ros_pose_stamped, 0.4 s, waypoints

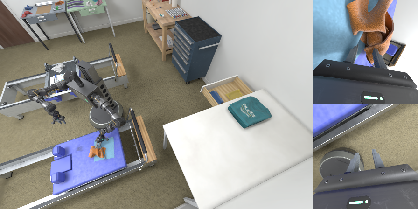R 485 -65 621, 14 0 -99, 64 -77 9, 37. L 475 441 479, 82 3 -57, 57 2 82, 44. Base. Camera 460 1312 2081, -46 -29 -84, -52 86 -2
right_pose: {position: {x: 0.4847, y: -0.0649, z: 0.6211}, orientation: {x: 0.938, y: 0.340, z: 0.065, w: 0.022}}
right_gripper: {position: 0.0367}
left_pose: {position: {x: 0.4745, y: 0.4408, z: 0.4788}, orientation: {x: 0.615, y: 0.639, z: 0.332, w: 0.322}}
left_gripper: {position: 0.0437}
base: {forward: 0.0000, left: 0.0000, turn_left: 0.000}

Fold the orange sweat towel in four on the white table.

left_pose: {position: {x: 0.4787, y: 0.4415, z: 0.4759}, orientation: {x: 0.614, y: 0.639, z: 0.332, w: 0.322}}
left_gripper: {position: 0.0557}
base: {forward: 0.0003, left: 0.0000, turn_left: 0.000}
